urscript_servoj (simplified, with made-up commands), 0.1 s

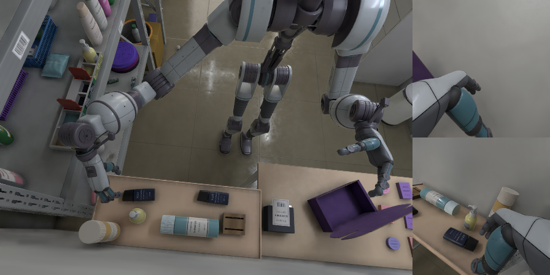R joints 26 42 26 85 58 -93 -19, 602 -650 104, -2 23 -97, 99 10 1, 65, tips 21 16 153, 29 101 155, 6 101 155. L joints 14 18 -4 144 13 -52 108, 571 136 379, 61 -78 15, -79 -62 4, 119, tips 21 13 152, 30 -130 154, 6 -130 154. Torso joints 569. Base. Camera 760 -348 1045, -37 4 -93, -5 100 6
right: servoj([0.4524, 0.7300, 0.4592, 1.4899, 1.0170, -1.6163, -0.3349])
right: rq_move(116)
right: set_thumb([0.021, 0.016, 0.153])
right: set_index([0.029, 0.101, 0.155])
right: set_middle([0.006, 0.101, 0.155])
left: servoj([0.2518, 0.3090, -0.0690, 2.5082, 0.2321, -0.9088, 1.8873])
left: rq_move(0)
left: set_thumb([0.021, 0.013, 0.152])
left: set_index([0.030, -0.130, 0.154])
left: set_middle([0.006, -0.130, 0.154])
set_torso([0.569])
set_base([0.000, 0.000, 0.0000])

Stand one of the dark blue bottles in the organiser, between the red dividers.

right: servoj([0.5116, 0.7106, 0.4031, 1.4159, 1.0005, -1.5821, -0.3323])
right: set_thumb([0.021, 0.015, 0.153])
left: servoj([0.2506, 0.3108, -0.0682, 2.5092, 0.2346, -0.9075, 1.8872])
